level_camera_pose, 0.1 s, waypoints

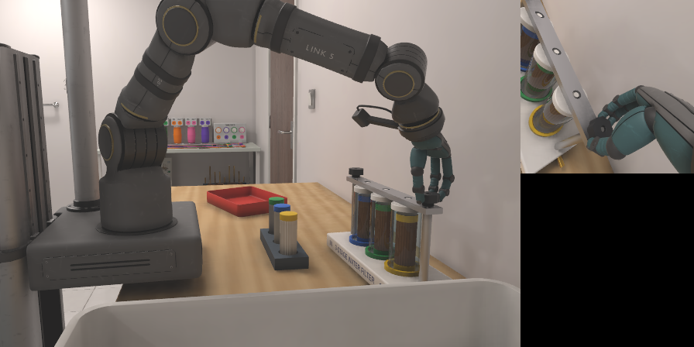R 273 144 669, 0 100 -1, 81 1 58, 26, tips 14 18 104, 20 57 105, 4 56 105. Base. Camera 328, 0 16 99, 100 0 0
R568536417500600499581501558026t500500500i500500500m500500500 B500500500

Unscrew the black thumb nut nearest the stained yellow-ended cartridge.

R568536417500600500534500594012t500524493i498487496m500489496
